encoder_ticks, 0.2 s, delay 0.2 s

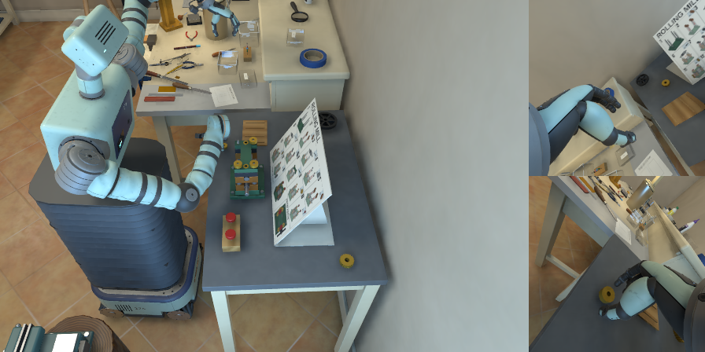R joints 63 2 -58 84 73 -78 15, 386 200 27, 0 0 -100, 8 100 0, 28, tips 13 11 105, 13 67 105, 5 36 62. L joints 114 118 -70 123 128 -100 74, 397 393 382, 0 0 -100, -98 -18 0, 48, tips 13 -9 104, 17 -69 106, 4 -70 105. Torso joints 204. Base. Camera 585 -910 1113, -3 66 -75, 100 4 0
2765,2071,1394,2998,2878,1158,2221,28,13,11,105,13,67,105,5,36,62,3340,3389,1247,3448,3502,908,2889,48,13,-9,104,17,-69,106,4,-70,105,204,0,0,2048

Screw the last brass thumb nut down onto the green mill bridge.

2755,2066,1387,2984,2867,1173,2206,28,13,11,105,13,67,105,5,36,62,3340,3388,1247,3448,3502,908,2889,48,13,-9,104,17,-69,106,4,-70,105,204,0,0,2048
